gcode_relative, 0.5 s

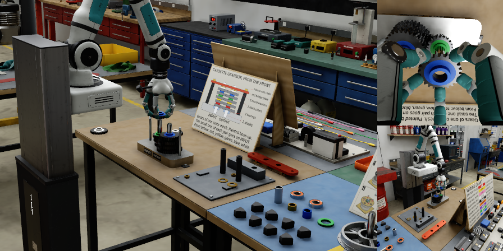R 394 4 163, 0 1 -100, 78 62 1, 52, tips 0 -34 146, 32 -10 146, 20 27 146, -20 27 146, -33 -10 146. Base. Camera -803 -1834 817, 56 77 -31, 81 -59 2

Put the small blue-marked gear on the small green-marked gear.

G91 G1 X-0.9 Y0.3 Z-12.6 A0.0 B0.0 C0.0 S37.1
